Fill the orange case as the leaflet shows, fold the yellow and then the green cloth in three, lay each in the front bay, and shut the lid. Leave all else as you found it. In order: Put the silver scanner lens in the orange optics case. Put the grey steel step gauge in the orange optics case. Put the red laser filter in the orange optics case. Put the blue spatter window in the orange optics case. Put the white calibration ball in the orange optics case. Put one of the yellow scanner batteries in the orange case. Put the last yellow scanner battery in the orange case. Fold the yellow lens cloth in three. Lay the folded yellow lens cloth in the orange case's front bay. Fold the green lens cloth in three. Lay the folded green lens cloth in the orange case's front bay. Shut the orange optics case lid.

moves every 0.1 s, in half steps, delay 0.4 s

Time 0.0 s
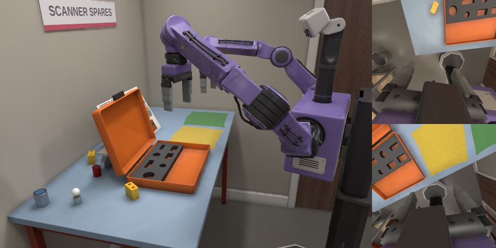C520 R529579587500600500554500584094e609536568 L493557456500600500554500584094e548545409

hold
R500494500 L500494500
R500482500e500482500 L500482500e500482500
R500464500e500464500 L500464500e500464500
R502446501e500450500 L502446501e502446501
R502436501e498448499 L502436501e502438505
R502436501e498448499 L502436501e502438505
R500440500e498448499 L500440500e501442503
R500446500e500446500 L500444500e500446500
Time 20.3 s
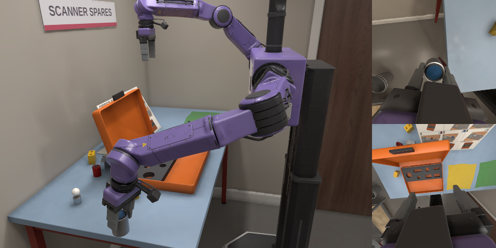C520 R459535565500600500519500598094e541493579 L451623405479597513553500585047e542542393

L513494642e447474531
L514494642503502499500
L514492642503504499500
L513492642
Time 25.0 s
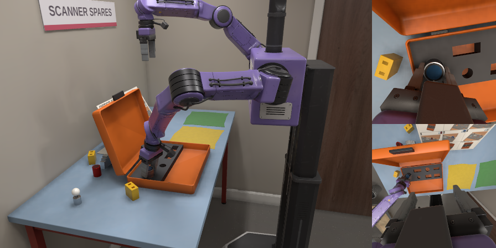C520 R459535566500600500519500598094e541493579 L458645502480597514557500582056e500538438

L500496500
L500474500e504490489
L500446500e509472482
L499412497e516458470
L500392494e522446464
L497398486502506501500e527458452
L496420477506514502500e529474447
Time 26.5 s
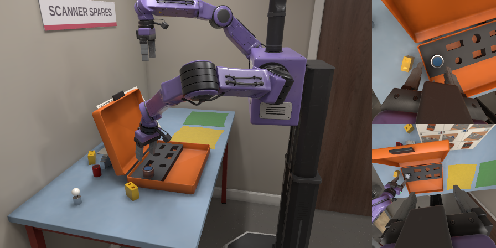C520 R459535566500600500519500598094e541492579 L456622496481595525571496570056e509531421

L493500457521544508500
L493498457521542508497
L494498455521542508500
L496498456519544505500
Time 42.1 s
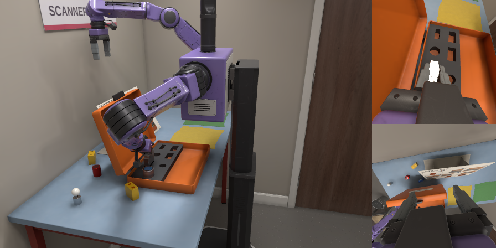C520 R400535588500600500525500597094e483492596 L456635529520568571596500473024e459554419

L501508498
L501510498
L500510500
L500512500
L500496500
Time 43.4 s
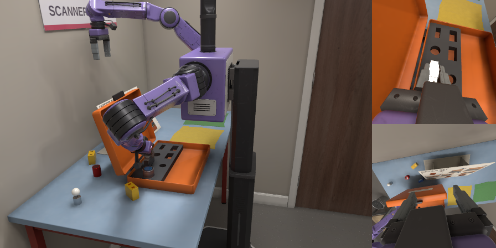C520 R400535588500600500525500597094e483492596 L456636529519568571597500474024e458555420

L498492499495500502500
hold
hold
hold
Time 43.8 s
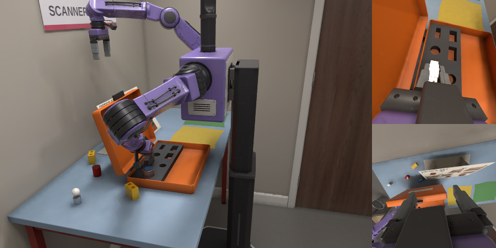C520 R400535588500600500525500597094e483492596 L456636529519568571597500474024e459554420

hold
hold
L502496501500502500500
L504500501498502499500
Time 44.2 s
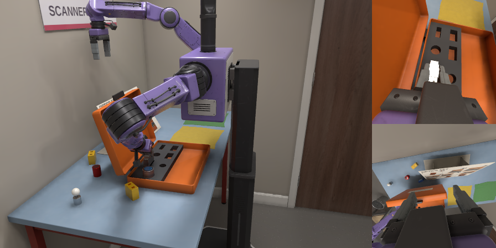C520 R400535588500600500525500597094e483492596 L455635529518570569597500474024e458554420

L504502501
L504506500
L502508501
L503510499
L502512501
L502496501
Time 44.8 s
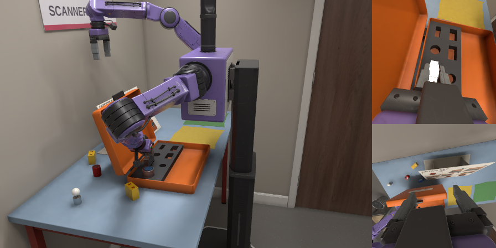C520 R400535588500600500525500597094e483492596 L456636529519571568596500473024e457554420

hold
hold
L502492501
hold
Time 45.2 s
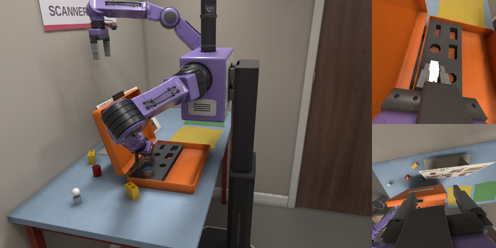C520 R400535587500600500525500597094e483492596 L456638528519571568596500473024e457554421

hold
L502492501
L502486501
L502486501504500500500
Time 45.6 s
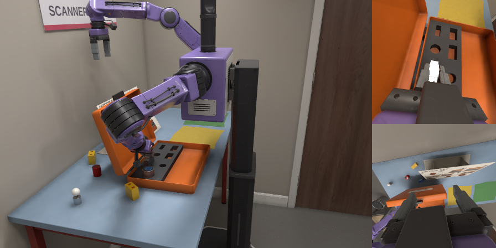C520 R400535588500600500525500597094e483492596 L456637529519571568596500473024e457554421

L502488501509500499500
L500494500
hold
hold
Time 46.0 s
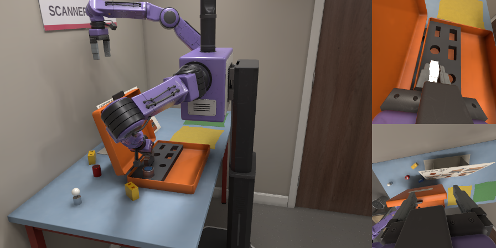C520 R400535588500600500525500597094e483492596 L456636529519571568596500473024e457553420

L500496500
hold
hold
hold
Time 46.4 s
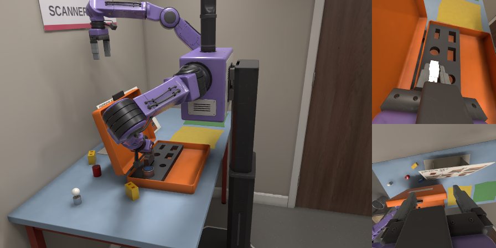C520 R400535588500600500525500597094e483492596 L456635529519568571596500473024e458554420

L501500498
L501504498
L501508498
L502510501
L500510500
L501512498
L500496500
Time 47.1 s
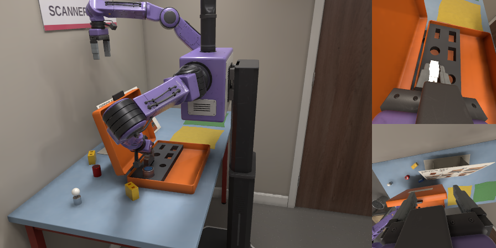C520 R400535588500600500525500597094e483492596 L456635529519568571596500473024e458554420

L501496498
hold
hold
hold
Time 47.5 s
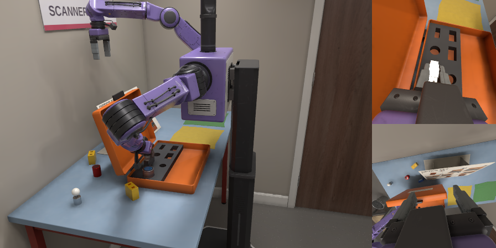C520 R400535588500600500525500597094e483492596 L456636529520568571596500473024e458555420

hold
hold
L499496497
L498494495
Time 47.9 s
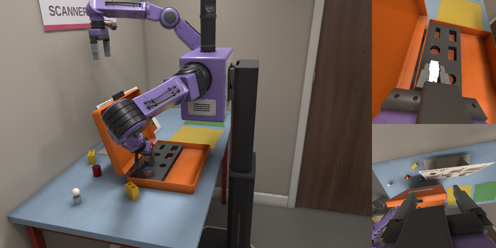C520 R400535588500600500525500597094e483492596 L456636529520568571596500473024e458554420

L498496495
L501502498
L501508498
L502510501
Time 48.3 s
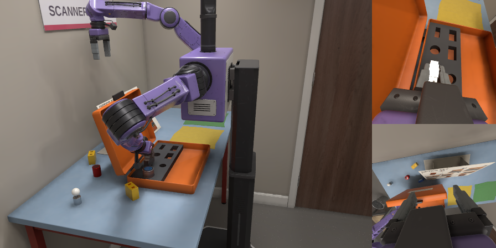C520 R400535588500600500525500597094e483492596 L456636529519568571596500473024e458554420

L500510500
L502510501
L503510499
L503510499
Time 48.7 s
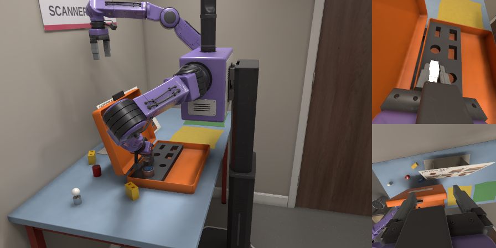C520 R400535588500600500525500597094e483492596 L456637528519568571596500473024e458554420

L500510500
L500510500
L500510500
L503510499
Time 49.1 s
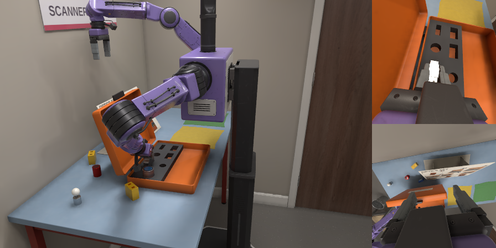C520 R400535588500600500525500597094e483492596 L456639528519568571596500473024e458555420

hold
L501496498
hold
hold
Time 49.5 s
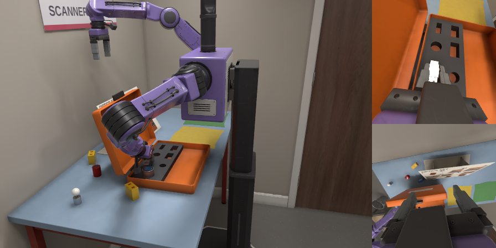C520 R400535588500600500525500597094e483492596 L456641528519568571596500473024e457556421

hold
hold
hold
L501500503500500500510
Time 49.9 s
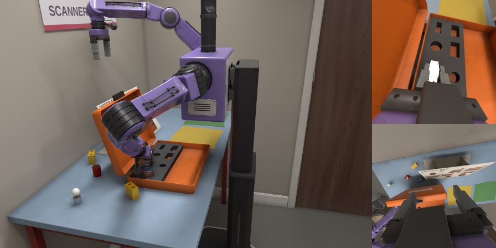C520 R400535588500600500525500597094e483492596 L456642528519568571596500473024e457556421

L501500503498500499509
hold
hold
hold
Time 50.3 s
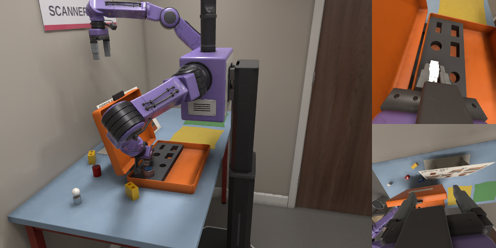C520 R400535588500600500525500597094e483492596 L456642528519568571596500473024e457556421

hold
L501496498
L500474500
L500446496500500500503
L493420480
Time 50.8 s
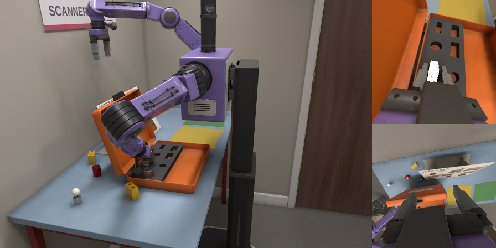C520 R400535588500600500525500597094e483492596 L456642528520569570596500473033e456556422

L485412456497502501507
L473428424493504502500
L464454397490506503506
L458478379488506504500
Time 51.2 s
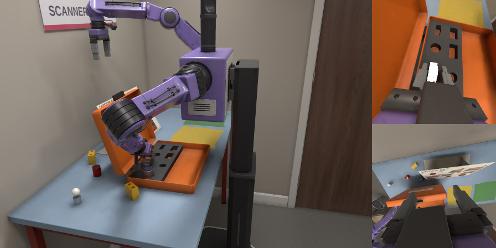C520 R400535588500600500525500597094e483492596 L456637528519569570596500473036e457554420

L455488372488506504506
L451492370486506503500
L446494371486508503507
L435496379483508504500
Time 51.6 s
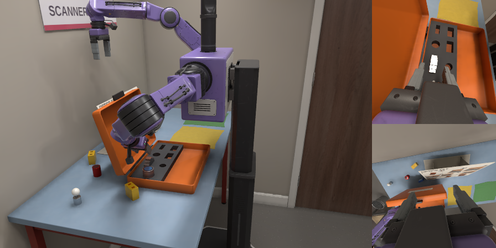C520 R400535588500600500525500597094e483492596 L451626515520572567596500472047e470549411

L420498390483510504500
L399502417481514506500
L382506445479520509500
L369508478479522509500
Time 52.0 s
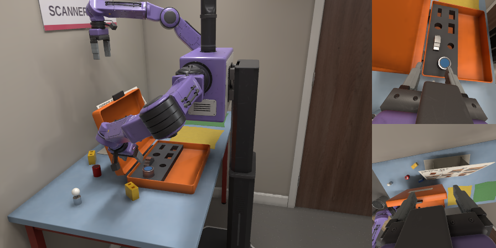C520 R400535588500600500525500597094e483492596 L444625494520577561595500469060e485548406

L364508504481522512500e378492561
L365508524481522510500
L369510536481522510500
L379514555481522512500
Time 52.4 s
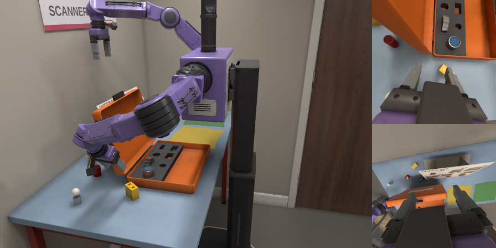C520 R400535587500600500525500597094e483492596 L430625481521582552593500462060e481547407

L391520572482522513500
L423526597488516510500e409508604
L454530615e427514596
L488532626e445520582
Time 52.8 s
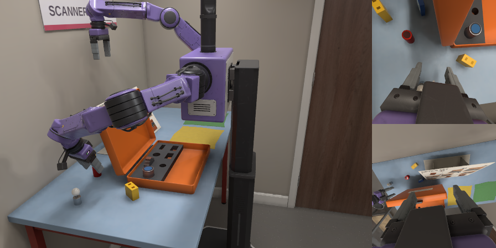C520 R400535588500600500525500597094e483493596 L406627483523589539586499450060e461546417

L510532626e458520572
L519526608
L519520584
L514514552
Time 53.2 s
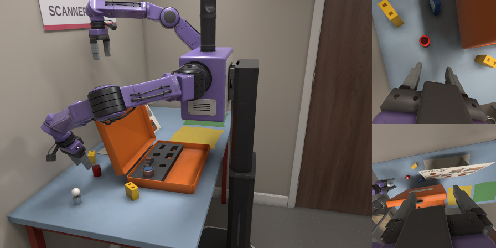C520 R400535588500600500525500597094e483492596 L394631498523592531582499442060e444546433

hold
L503502510
hold
hold
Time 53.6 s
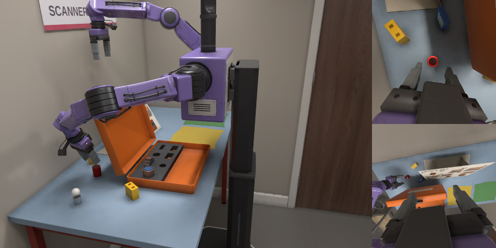C520 R400535588500600500525500597094e483492596 L395634514522593530582499442060e438549444

hold
hold
hold
L498500499
hold
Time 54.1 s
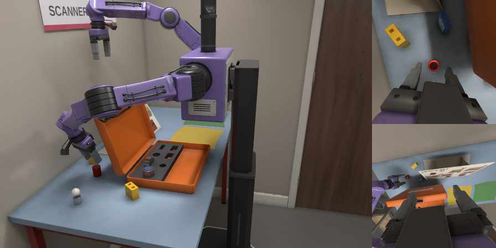C520 R400535588500600500525500597094e483492596 L396635517522593531582500442060e437549445

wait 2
L503514503
L505530504
L507546505
L509552505
L509550505497500501500
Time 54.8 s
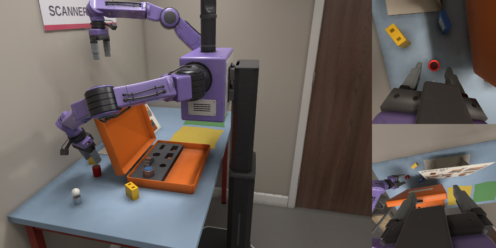C520 R400535588500600500525500597094e483492596 L396635517522593531582500442060e437549445

L507542505
L505528504
hold
hold
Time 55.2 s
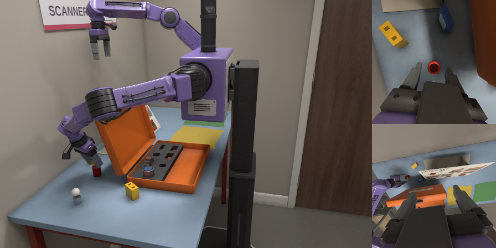C520 R400535588500600500525500597094e483492596 L397641518522593531582500442060e437552447

L500502500500500500486
hold
hold
hold
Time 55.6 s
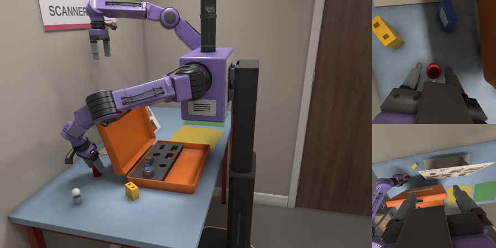C520 R400535588500600500525500597094e483492596 L398647518522593530582499442060e436554449

L500500500500500500483
hold
hold
hold
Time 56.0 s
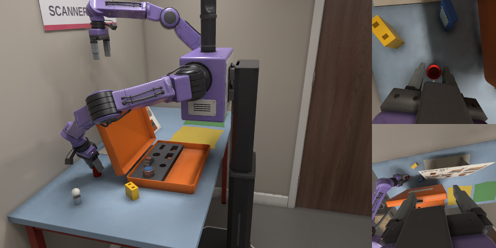C520 R400535588500600500525500597094e483492596 L398647518522593530582499442046e436554450

L500500500500500500491
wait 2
L493474489
L488450476e508480473
L478432447e518470453
L471428418e524474443
L470438392
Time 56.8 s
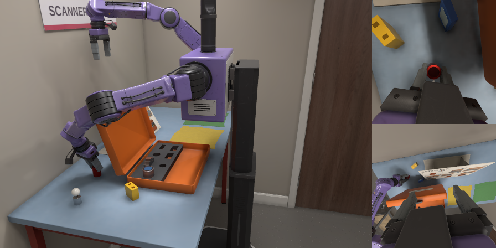C520 R400535588500600500525500597094e483492596 L398647518522593530582499442034e436554450

L476450377
L499462373500496500500
L529470378500490500500
L568476395500482500500
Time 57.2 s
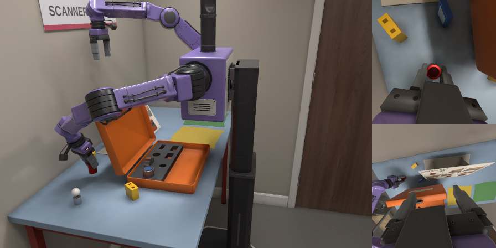C520 R400535588500600500525500597094e483492596 L395638511521593530582500442034e439550443

L598482415501476498500
L618486436501474498500
L628490450501474498500
L633492461501472498500
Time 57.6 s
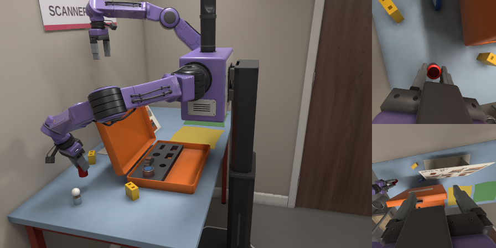C520 R400535588500600500525500597094e482493596 L394631491520593530583500444034e446547431

L635492470501472498500
L634492497501472498500
L628494529500476500500e598510469
L607494568500482500500
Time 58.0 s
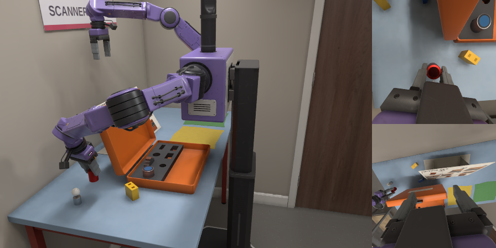C520 R400535587500600500525500597094e482493596 L408629480516593533589500454034e464545414

L585496598500488500500
L565498621
L553498631501494498500
L548498634
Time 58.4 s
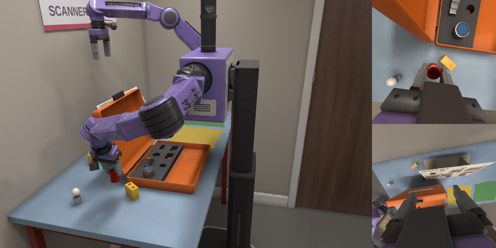C520 R400535587500600500525500597094e482493596 L432628477510593535596500471034e486548405

L548498634502496501500
L547498635502496501500e371502581
L549498636502496501500
L546498637502496501500
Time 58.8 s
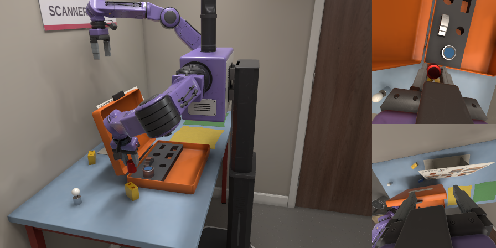C520 R400535588500600500525500597094e483492596 L444627495509593535597500476034e479547407

L544498637502496501500e385508629
L544498637503496499500e399514641
L546502633503496499500e417520646
L538518613502496501500e438526628
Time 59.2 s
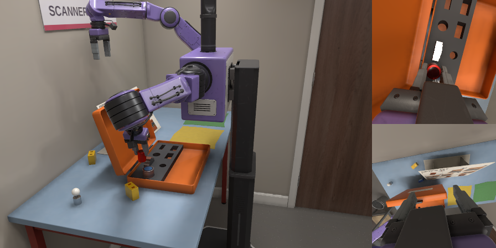C520 R400535587500600500525500597094e483492596 L451627517508593535598500478034e458547419

L529538588502496501500e461536603
L516552553e481538568
L507556526e495540536
L502542507
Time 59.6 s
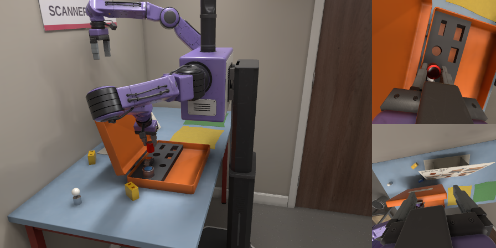C520 R400535588500600500525500597094e483492596 L458627539507593536598500481034e440549441

hold
hold
hold
hold
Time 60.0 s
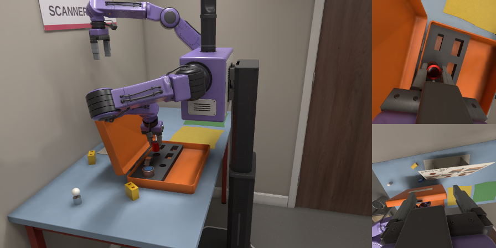C520 R400535588500600500525500597094e483492596 L462634550507593536598500482034e435554455

hold
L500502500
L500504500
L500508500
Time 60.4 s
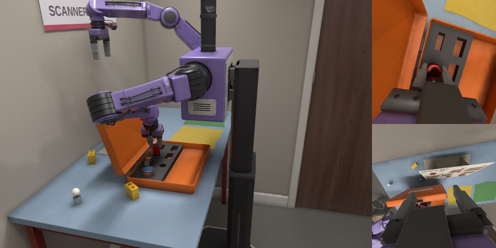C520 R400535587500600500525500597094e483492596 L462637550507593537598500482034e435556455

L500510500
L500512500
L500514500
L500514500
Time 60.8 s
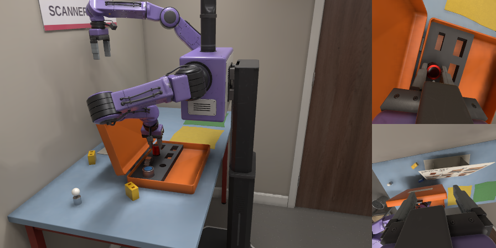C520 R400535588500600500525500597094e483492596 L462638550507593537598500482034e435557455

L500514500
L500514500
L500514500
L500514500
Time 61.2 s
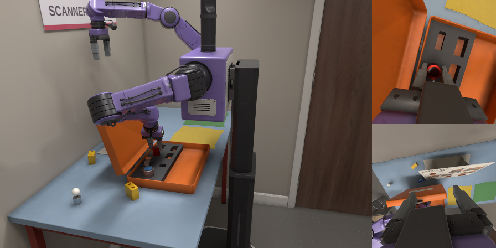C520 R400535588500600500525500597094e483492596 L462640550507593537598500482034e435558456

L500514500
L500514500
L500514500
L503512499
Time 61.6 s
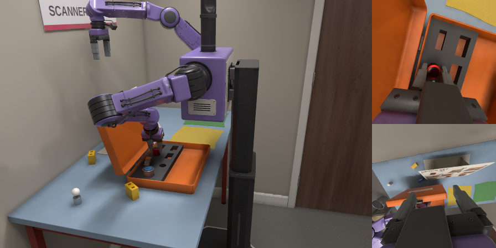C520 R400535588500600500525500597094e483492596 L462642550507593537598500482034e435559456

hold
hold
L500500500
hold
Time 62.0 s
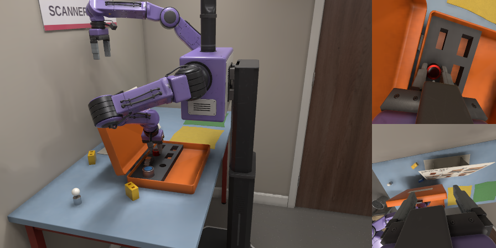C520 R400535588500600500525500597094e483492596 L462645550507593537598500482034e435560456

hold
hold
hold
hold
L500500500500500500510
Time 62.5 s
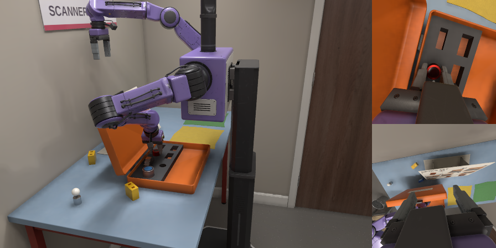C520 R400535588500600500525500597094e483492596 L462645550507593537598500482034e435560456

hold
hold
hold
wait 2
L502484501
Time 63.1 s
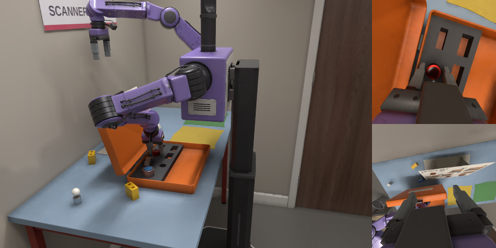C520 R400535588500600500525500597094e483492596 L462645550507593537598500482044e435560457

L502458501
L498426495
L494398483e500436466
L487398456500504500503e513432437
L478422423500508500500e535444398
L468454394501512498503e560462371
L462478374501514498500e584480358
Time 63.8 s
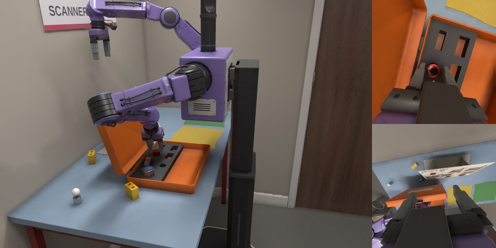C520 R400535588500600500525500597094e483492596 L462640550507593537598500482044e435557456

L461492367501514498500
L459498365501514498500
L459500365501514498505
L459500365501514498500
